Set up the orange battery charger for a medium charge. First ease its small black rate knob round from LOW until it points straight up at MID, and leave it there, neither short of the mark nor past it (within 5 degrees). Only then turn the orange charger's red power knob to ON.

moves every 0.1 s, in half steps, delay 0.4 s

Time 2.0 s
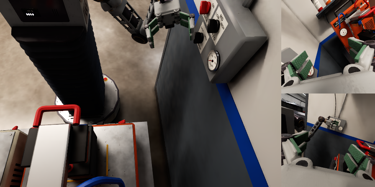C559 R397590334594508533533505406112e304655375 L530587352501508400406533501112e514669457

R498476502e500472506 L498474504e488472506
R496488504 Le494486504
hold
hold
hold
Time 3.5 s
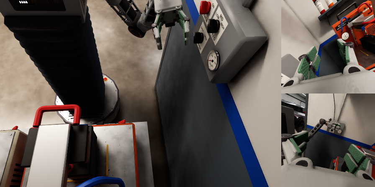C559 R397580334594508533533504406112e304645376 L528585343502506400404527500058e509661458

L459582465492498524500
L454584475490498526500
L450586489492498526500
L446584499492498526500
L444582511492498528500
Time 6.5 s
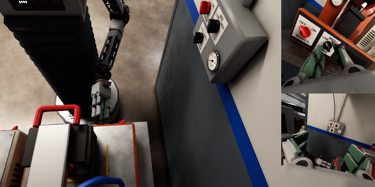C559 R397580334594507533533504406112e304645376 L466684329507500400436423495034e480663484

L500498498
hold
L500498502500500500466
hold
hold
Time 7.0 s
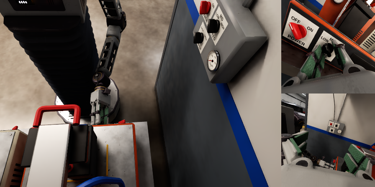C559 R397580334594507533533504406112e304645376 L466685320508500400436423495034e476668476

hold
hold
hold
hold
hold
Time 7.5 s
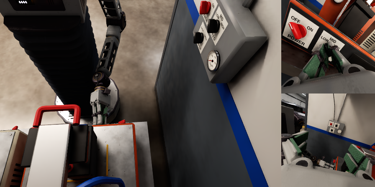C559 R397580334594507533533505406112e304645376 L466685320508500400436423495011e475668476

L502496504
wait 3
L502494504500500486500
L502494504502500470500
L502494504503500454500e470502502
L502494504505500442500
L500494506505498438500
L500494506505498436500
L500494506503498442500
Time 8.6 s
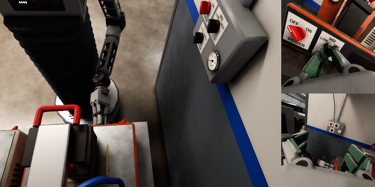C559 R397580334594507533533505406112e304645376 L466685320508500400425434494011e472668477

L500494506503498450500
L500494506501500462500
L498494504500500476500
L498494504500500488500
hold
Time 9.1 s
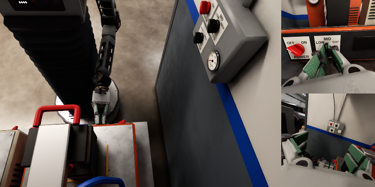C559 R397580334594507533533505406112e304645376 L466685320508500400402480492011e466668477

hold
L498494506498500500523
L498494508
L498494512
L498496516
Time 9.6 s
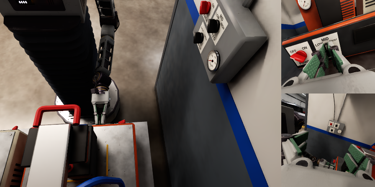C559 R397580334594507533533505406112e304645376 L466685320508500400400500492011e464668477

L498498526
L499498536500500502500
L509498538500500510500
L520498532498500520500
L530498520496500530500
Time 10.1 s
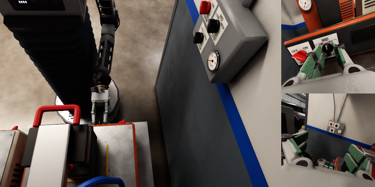C559 R396580334594507533533504406112e304645376 L466684322508500400400500492034e465667479

L534496509495500534500
L536496503497500534500
L536496503497500534500
L536496505497500534500
L536498507497502534500
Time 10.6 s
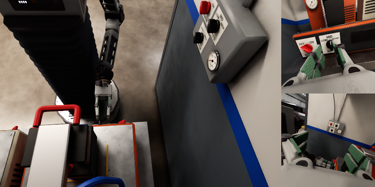C559 R396580334594507533533504406112e304645376 L471684331508500400402482492034e477663486

L536498507497502534500
L536498505497500534500e540490495
L534498503497500534500e536490493
L534496497498500532500
L526496476498500520500
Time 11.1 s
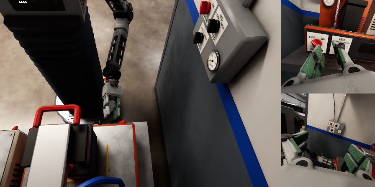C559 R397580334594507533533504406112e304645376 L481684331507500400413451494034e491659486

L515498456498500510500
L505496460
L502496474
L500496490
hold
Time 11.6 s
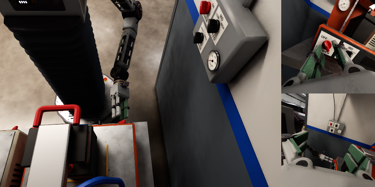C559 R397580334594508533533504406112e304645376 L489684328507500400429430495034e499659480

hold
L500496502500500500466
hold
hold
hold
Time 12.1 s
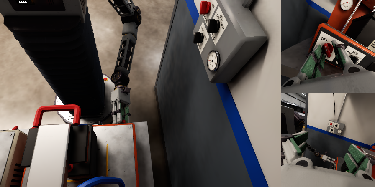C559 R397580334594507533533504406112e304645376 L490684322508500400429429495034e498661477

hold
hold
hold
hold
L496496502500500480500
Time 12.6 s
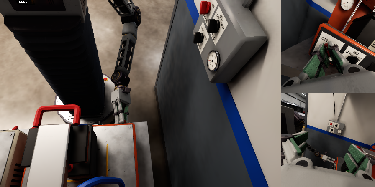C559 R397580334594508533533505406112e304645376 L490685322508500400429429495011e497661477

L496496504503498454500
L498496504505498430500
L498496504505498410500
L498496504508498400500e452516501
L498496504506498398500
L498496504505498402500
L496496504505498410500
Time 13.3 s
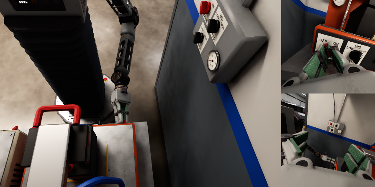C559 R397580334594508533533505406112e304645376 L490685322508500400411454493011e493662478

L496496504505498424500
L496496504503500440500
L496496504503500460500
L496496504500500476500
hold
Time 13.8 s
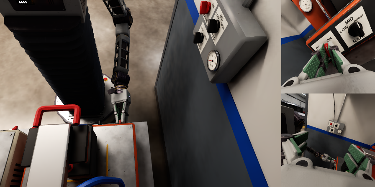C559 R397580334594508533533505406112e304645376 L490685322508500400413549493011e482665479

hold
L496496504500500500523
L496496506
L498498510
L498498516
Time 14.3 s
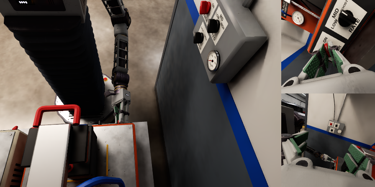C559 R397580334594508533533505406112e304645376 L490685322508500400429571494011e481666479

L498498532
L497498552
L493498578
L491498592
L493498582
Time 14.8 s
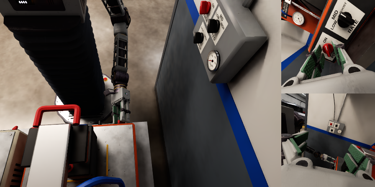C559 R397580334594507533533505406112e304645376 L489684325508500400429571494034e481664483

L495496558
L498498528
L500498508
hold
hold
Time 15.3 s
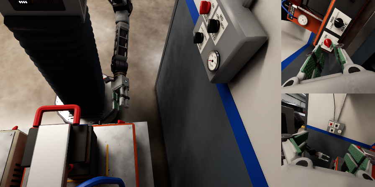C559 R397580334594507533533504406112e304645376 L488684344508501400429571495034e484654497

hold
hold
hold
hold
hold
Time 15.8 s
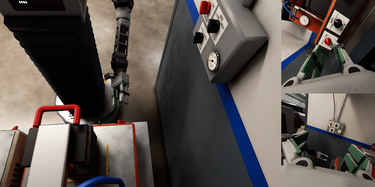C559 R397580334594507533533505406112e304645376 L488684347508500400429571494034e485651500

hold
hold
hold
hold
hold
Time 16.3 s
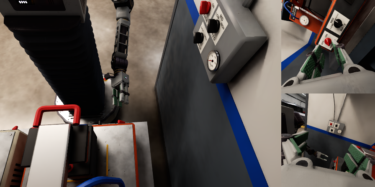C559 R397580334594507533533505406112e304645376 L488684348508500400429571494034e485651500

hold
hold
hold
hold
hold
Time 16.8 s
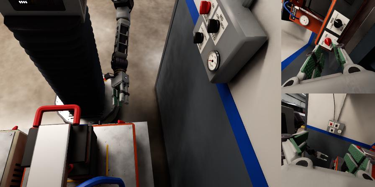C559 R397580334594508533533504406112e304645376 L488684348508500400429571494034e485651500

done
